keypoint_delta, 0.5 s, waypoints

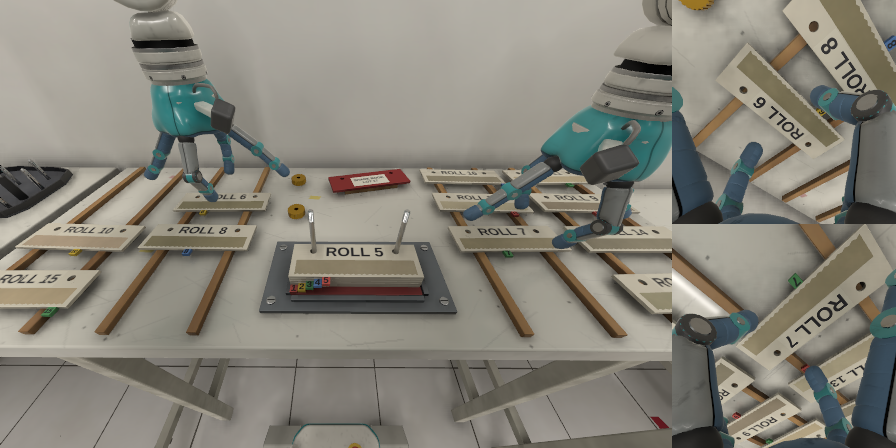R 258 187 210, 0 100 -1, -1 1 100, 56, tips 0 -35 123, 93 0 111, 0 35 123, -93 0 111. L -171 178 287, 0 100 0, 3 0 -100, 57, tips 0 35 123, 96 0 109, 0 -35 123, -95 0 110. Base. Head 0 43. Camera 234, 0 68 73, 100 0 0

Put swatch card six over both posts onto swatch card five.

R500500500500500495500500504t500500500i504500496m500499500r496500496 L486510509499501496499501505t500500500i500500500m500500500r498500498 B500500500
